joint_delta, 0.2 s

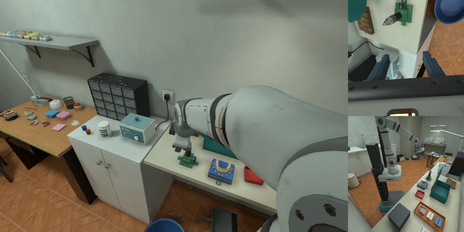R joints 6 -14 134 -2 31 -64, 443 -44 263, 48 -7 -87, -75 49 -45, 65. Torso joints 493. Base. Camera 7 122 692, 79 -26 -56, -31 -95 0

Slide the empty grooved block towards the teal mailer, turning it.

R500477511501515499500
